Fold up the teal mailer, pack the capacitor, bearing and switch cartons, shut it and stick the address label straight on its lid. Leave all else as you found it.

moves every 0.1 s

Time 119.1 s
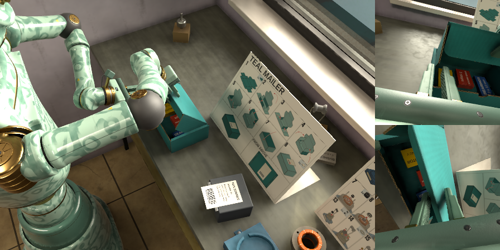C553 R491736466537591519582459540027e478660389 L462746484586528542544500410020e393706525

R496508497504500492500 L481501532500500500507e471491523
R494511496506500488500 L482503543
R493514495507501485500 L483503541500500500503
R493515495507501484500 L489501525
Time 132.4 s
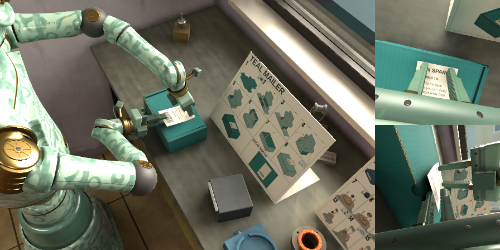C553 R483751456586524544522403511012e471713374 L502756466524596512545500411035e429676490

hold
hold
R500500500
R497500498
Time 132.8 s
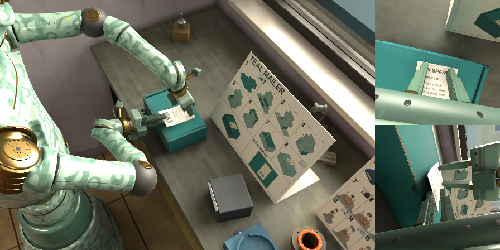C553 R483751456586524544522403511012e470713374 L502756466524596512545500411035e429676490

R491498495
R486497493
R485497492
R491495486e501503489
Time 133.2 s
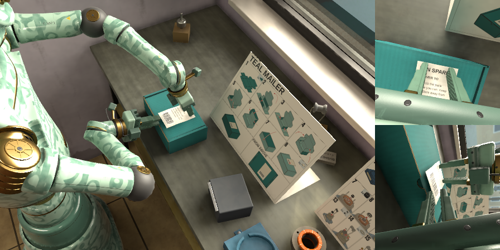C553 R477750453586524544522403511012e469716372 L502756466524596512545500411036e429676490

R503492474e509494478
R511490466500500500508e513488468
R514490463e512485464
R514489463500500500515e510483463
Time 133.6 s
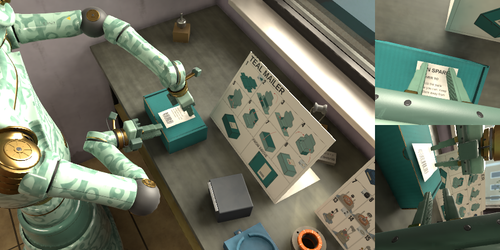C553 R481746438586525545522403511027e473712360 L502756466524596512545500411036e429676490

R514490463e508482463
R512491467500501500508e506482467
R510493473e504484473
R507494482500500499505 L498500500
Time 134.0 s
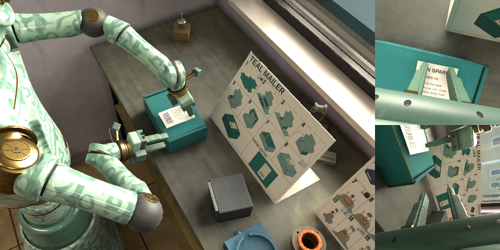C553 R486742425586525544522403511040e476704346 L502756466524596512545500411036e429676490

R504498492 L494492498
L489490495
L482495492
L483504493
